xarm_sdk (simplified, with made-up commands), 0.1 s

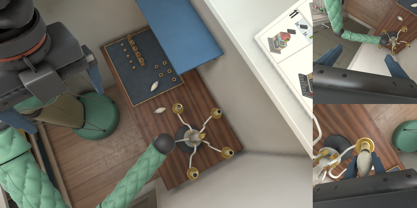R 657 -393 267, 2 0 -100, -99 12 -2, 34. L 464 -316 932, -6 -28 -96, 83 51 -20, 110. Base. Camera 601 -400 1215, 5 24 -97, 99 -11 2
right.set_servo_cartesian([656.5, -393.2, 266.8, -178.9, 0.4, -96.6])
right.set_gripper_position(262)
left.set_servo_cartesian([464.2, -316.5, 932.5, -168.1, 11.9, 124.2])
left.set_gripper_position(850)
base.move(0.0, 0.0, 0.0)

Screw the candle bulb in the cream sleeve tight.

right.set_servo_cartesian([655.8, -393.5, 267.1, -179.5, 0.5, -124.1])
right.set_gripper_position(223)
left.set_servo_cartesian([463.8, -316.5, 932.6, -168.1, 11.9, 124.2])
base.move(0.0, -0.1, 0.0)
